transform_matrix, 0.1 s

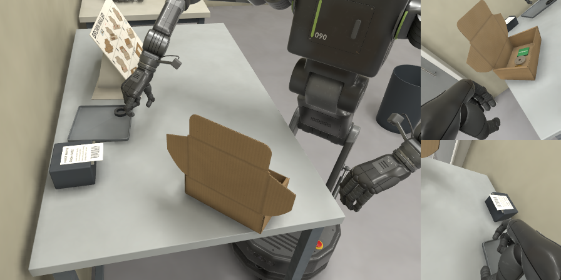R 435 -458 899, 0 0 -100, 100 -6 0, 36, tips 15 12 112, 16 82 113, 6 43 74, -10 41 66, -21 39 60. L 423 223 938, 7 -8 -99, -72 69 -11, 21, tips 15 -29 124, 21 -65 125, 4 -65 125, -12 -66 121, -27 -68 109. Base. Camera 1062 210 1551, -64 -40 -65, -56 83 4
right matrix: 0.063 0.998 0.000 0.435 0.998 -0.063 -0.001 -0.458 -0.001 0.000 -1.000 0.899; gripper: 0.036; thumb: 0.015 0.012 0.112; index: 0.016 0.082 0.113; middle: 0.006 0.043 0.074; ring: -0.010 0.041 0.066; little: -0.021 0.039 0.060
left matrix: -0.692 -0.718 0.075 0.423 -0.722 0.688 -0.075 0.223 0.003 -0.106 -0.994 0.938; gripper: 0.021; thumb: 0.015 -0.029 0.124; index: 0.021 -0.065 0.125; middle: 0.004 -0.065 0.125; ring: -0.012 -0.066 0.121; little: -0.027 -0.068 0.109
base: 0.000 0.000 0.000

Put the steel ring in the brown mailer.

right matrix: 0.070 0.998 0.000 0.421 0.998 -0.070 -0.001 -0.510 -0.001 0.000 -1.000 0.895; middle: 0.006 0.043 0.075; ring: -0.010 0.040 0.065
left gripper: 0.022; middle: 0.004 -0.066 0.125; little: -0.027 -0.067 0.109
